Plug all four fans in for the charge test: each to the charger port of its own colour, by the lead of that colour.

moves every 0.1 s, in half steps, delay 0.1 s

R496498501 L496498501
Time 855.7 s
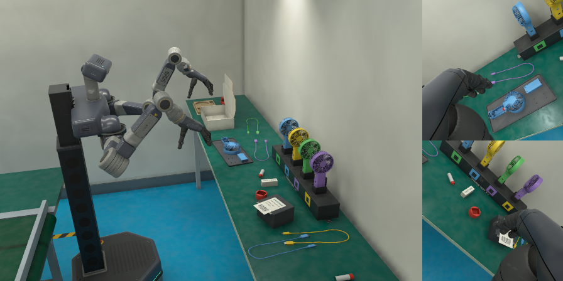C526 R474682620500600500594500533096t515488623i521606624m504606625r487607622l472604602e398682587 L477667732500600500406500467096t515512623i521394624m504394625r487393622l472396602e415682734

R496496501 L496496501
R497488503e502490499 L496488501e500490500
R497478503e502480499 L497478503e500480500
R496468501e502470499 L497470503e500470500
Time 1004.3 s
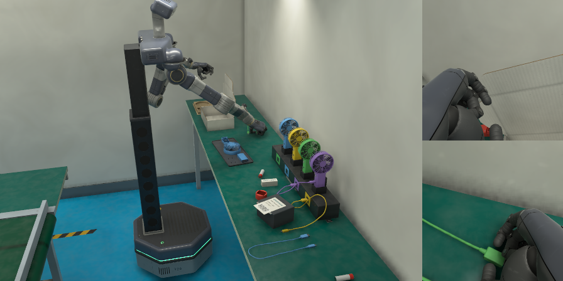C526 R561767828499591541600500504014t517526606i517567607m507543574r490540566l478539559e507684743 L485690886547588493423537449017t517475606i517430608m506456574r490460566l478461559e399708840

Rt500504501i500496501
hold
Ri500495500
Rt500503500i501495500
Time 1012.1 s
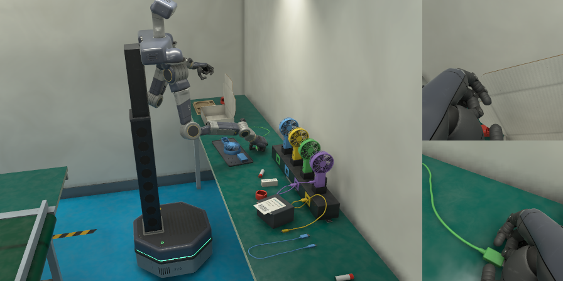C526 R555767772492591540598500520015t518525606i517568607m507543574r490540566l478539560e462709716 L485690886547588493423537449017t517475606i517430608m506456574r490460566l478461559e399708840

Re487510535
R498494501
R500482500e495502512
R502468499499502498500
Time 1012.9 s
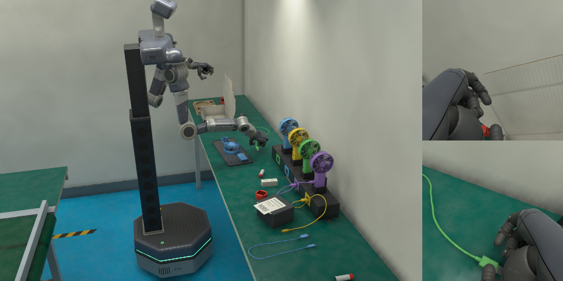C526 R555755770493592540598499519015t518525606i517568607m507543574r490540566l478539560e457712724 L486690886547588493423537449017t517475606i517430608m506456574r490460566l478461559e399708840

R485406461500508494500
R479408456500508492500
R478412450499508490500
R475416447497510490500
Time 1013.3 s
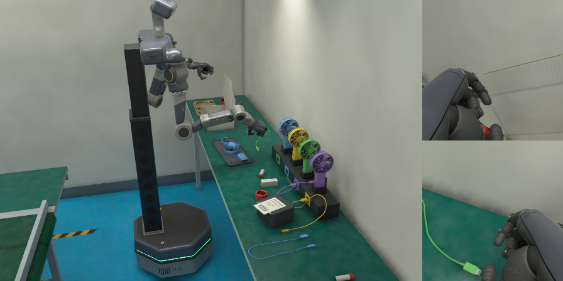C526 R552735762501592540599493513015t518525606i517568607m507543574r490540566l478539560e451713728 L485690886547588493423537449017t517475606i517430608m506456574r490460566l478461559e399708840

R471418444497512488500
R470422440499512488500
R468426438499512488500
R465428437496514487500
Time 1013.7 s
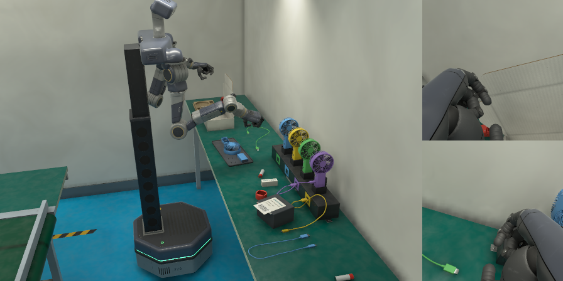C526 R547719750511592538599486505015t518525606i517568607m507543574r490540566l478539560e447713731 L485690886547588493423537449017t517475606i517430608m506456574r490460566l478461559e399708840

R465430435496514485500
R464432433496514487500
R464434431496516487500
R464440433496516485500
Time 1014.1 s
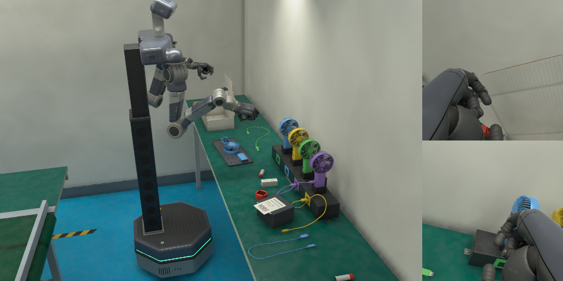C526 R540704736525591533597475495015t518525606i517568607m507543574r490540566l478539560e444713735 L485690886547588493423537449017t517475606i517430608m506456574r490460566l478461559e399708840

R467450441494514487500
R472460452495510491500
R479470464498508492500
R487482475498506494500
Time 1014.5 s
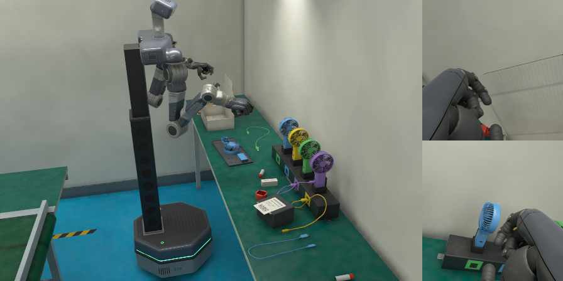C526 R533692723537589527593465486015t518525606i517568607m507543574r490540566l478539560e445713736 L485690886547588493423537449017t517475606i517430608m506456574r490460566l478461559e399708840

R492492488
hold
hold
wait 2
B500499500
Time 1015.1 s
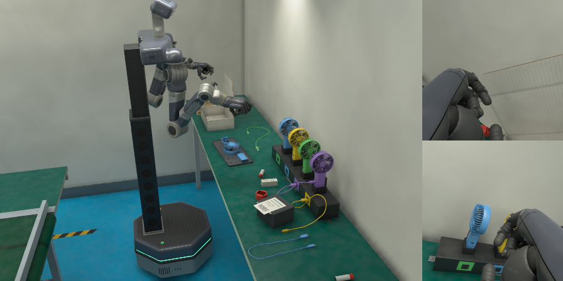C526 R532690720540588525592463484015t518525606i517568607m507543574r490540566l478539560e445713736 L485690886547588493423537449017t517475606i517430608m506456574r490460566l478461559e399708840

B500494500
B500486500
B500477500
B500468500
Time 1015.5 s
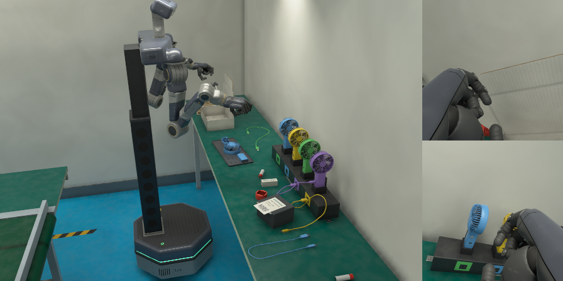C526 R533689716540588524592463484015t518525606i517568607m507543574r490540566l478539560e446713730 L486690882547588493423537449017t517475606i517430608m506456574r490460566l478461559e400708835

B500460499
B500454499
B500449500
B500444500
